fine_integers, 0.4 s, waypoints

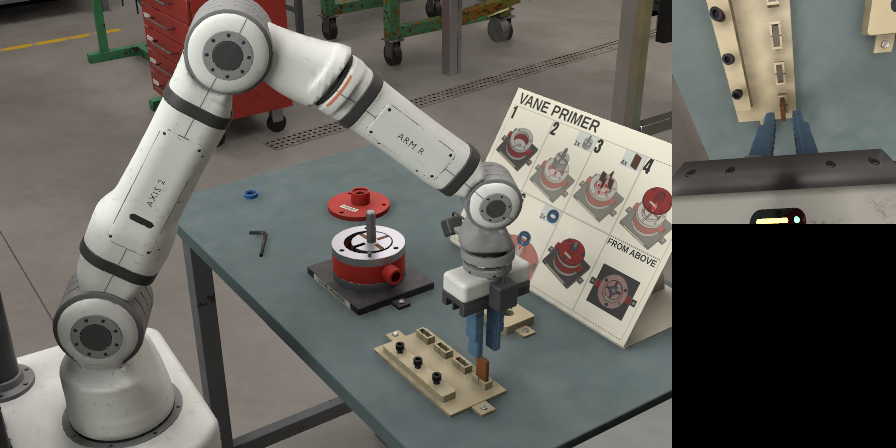R 516 -218 924, 0 0 -100, 100 4 0, 20. Camera -119 -1048 1632, 40 80 -45, 88 -47 -4
51561,-21785,92352,-21707,-22685,53,1969

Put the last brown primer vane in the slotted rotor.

51439,-21673,90717,-21607,-22779,55,1971
